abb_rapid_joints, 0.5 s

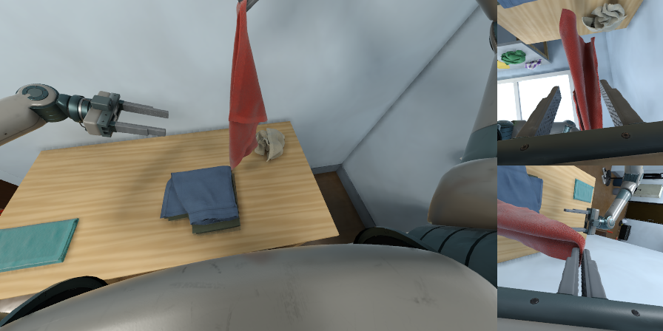R joints 108 46 -76 99 -44 65 -121, 563 -70 1428, 0 82 -57, 0 57 82, 6. L joints 77 67 -84 107 149 -52 -77, 545 193 1165, 0 -93 -37, 100 0 0, 68. Torso joints 814. Base. Head -9 57. Camera 124 -10 1525, 53 -8 -84, -15 -99 0
T_ROB_R: MoveAbsJ [107.8,46.1,-76.2,99.5,-44.4,65.5,-121.5], vmax, fine, tool0;
T_ROB_R: g_MoveTo 5.6;
T_ROB_L: MoveAbsJ [77.2,67.2,-83.7,107.1,148.5,-51.8,-77.1], vmax, fine, tool0;
T_ROB_L: g_MoveTo 68.3;
Set_torso [813.9];
Set_base [0.0,0.0,0.0];
Set_head [-8.7,57.3];

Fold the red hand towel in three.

T_ROB_R: MoveAbsJ [107.6,45.9,-76.3,99.2,-44.5,65.4,-121.6], vmax, fine, tool0;
T_ROB_R: g_MoveTo 7.1;
T_ROB_L: MoveAbsJ [77.2,67.2,-83.7,107.3,148.4,-51.6,-77.0], vmax, fine, tool0;
